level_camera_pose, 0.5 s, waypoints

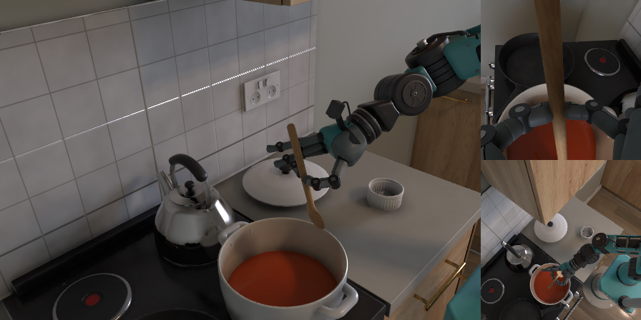R 77 393 605, -80 47 -37, -50 -20 84, 5, tips 0 -13 107, 19 73 119, 0 7 109, -19 65 122. Camera 693, -3 50 86, 100 5 0
R519598401420547463450480584005t500500500i500500500m500500500r500500500

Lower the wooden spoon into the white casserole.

R531598435413548508503489599000t500515491i500502499m500475476
